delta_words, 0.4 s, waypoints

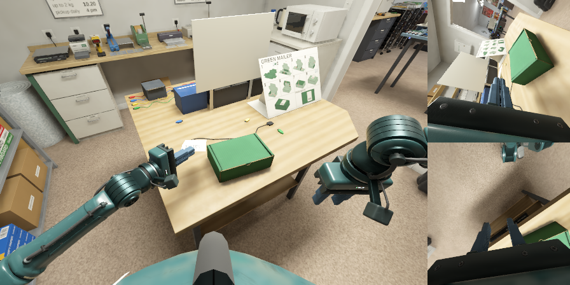R 269 390 221, -1 99 10, -100 -1 1, 36. L -73 394 384, 64 16 75, 1 98 -21, 0. Base. Head 0 43. Camera 562, 0 68 73, 100 0 0

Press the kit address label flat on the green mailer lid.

R right 0 tipaway 0 L right 0 close 1 B526453585
